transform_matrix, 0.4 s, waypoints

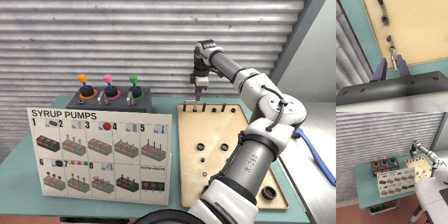R 851 -127 103, 0 0 -100, -100 -1 0, 28. Base. Camera 252 1 567, 72 2 -69, 2 -100 0
matrix: 0.006 -1.000 0.004 0.851 -1.000 -0.006 0.005 -0.127 -0.005 -0.004 -1.000 0.103; gripper: 0.028
base: 0.000 0.000 0.000

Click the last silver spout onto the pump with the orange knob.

matrix: 0.009 -1.000 0.005 0.851 -1.000 -0.009 0.002 -0.126 -0.002 -0.005 -1.000 0.046
